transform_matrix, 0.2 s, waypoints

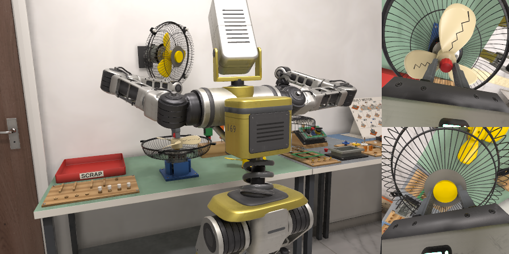R 327 -434 237, 0 0 -100, 65 76 0, 54. L 411 93 185, 0 0 -100, -100 -1 0, 37. Base. Camera -714 473 407, 92 -37 -16, -38 -92 -4
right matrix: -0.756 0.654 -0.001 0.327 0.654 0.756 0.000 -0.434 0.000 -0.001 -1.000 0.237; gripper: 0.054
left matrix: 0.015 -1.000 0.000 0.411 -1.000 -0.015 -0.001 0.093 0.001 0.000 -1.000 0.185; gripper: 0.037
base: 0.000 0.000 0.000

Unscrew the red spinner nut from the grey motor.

right matrix: -0.755 0.656 0.000 0.327 0.656 0.755 -0.003 -0.434 -0.002 -0.002 -1.000 0.238; gripper: 0.044
left matrix: 0.018 -1.000 0.000 0.410 -1.000 -0.018 0.000 0.092 0.000 0.000 -1.000 0.186
